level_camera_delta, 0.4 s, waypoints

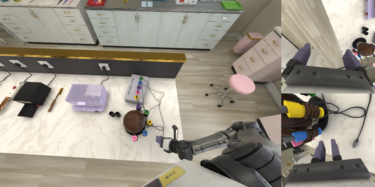R 125 697 1, -58 75 31, 79 61 2, 20. L -484 340 -142, 0 100 0, 63 0 78, 94. Base. Head -26 64. Camera 820, 0 90 44, 100 0 0

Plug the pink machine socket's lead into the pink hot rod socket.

R525523484463516458500 L499499501500501499500 B500500500
